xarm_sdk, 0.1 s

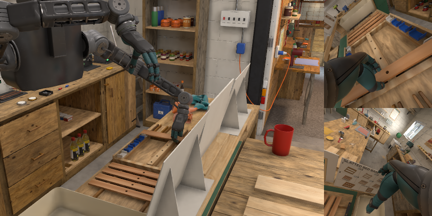R 592 9 590, 0 0 -100, 100 0 0, 96, tips 15 -12 123, 21 106 124, 4 106 125, -13 107 122. L 323 555 74, -8 21 -97, -29 93 23, 32, tips 16 -23 125, 24 -70 125, 6 -70 125, -11 -43 56. Base. Camera 1317 -745 866, -61 71 -35, 76 65 2
right.set_servo_cartesian([592.1, 9.3, 590.4, 180.0, 0.0, 90.0])
right.set_gripper_position(850)
right.move_thumb(15.0, -12.0, 123.1)
right.move_index(21.1, 105.6, 124.2)
right.move_middle(4.0, 106.3, 125.3)
right.move_ring(-12.5, 106.7, 121.6)
left.set_servo_cartesian([323.1, 554.9, 73.6, 166.9, -1.0, -162.3])
left.set_gripper_position(281)
left.move_thumb(15.6, -23.1, 124.6)
left.move_index(23.9, -69.7, 125.3)
left.move_middle(6.0, -70.0, 125.2)
left.move_ring(-10.8, -42.8, 55.6)
base.move(0.0, 0.0, 0.0)

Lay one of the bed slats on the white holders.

left.set_servo_cartesian([324.2, 550.8, 72.2, 167.1, -1.6, -162.3])
left.set_gripper_position(149)
left.move_thumb(19.2, -58.2, 111.5)
left.move_index(21.7, -51.8, 120.6)
left.move_middle(5.4, -54.1, 119.4)
left.move_ring(-10.8, -42.9, 55.5)
